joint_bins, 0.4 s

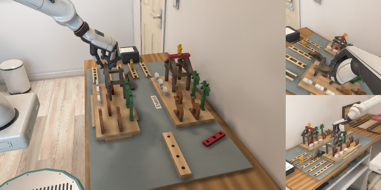R joints -19 -12 133 -18 26 25, 511 170 193, 0 15 -99, 100 1 0, 15, tips 21 48 176, 34 84 178, 8 84 178, -15 61 79, -31 60 73. Torso joints 501. Base. Camera 472 -778 630, 18 82 -54, 97 -22 -1

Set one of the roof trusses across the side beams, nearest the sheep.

128 128 128 128 128 128 39 127 111 133 129 137 130 129 137 131 128 128 128 128 128 128 128 128 128 128
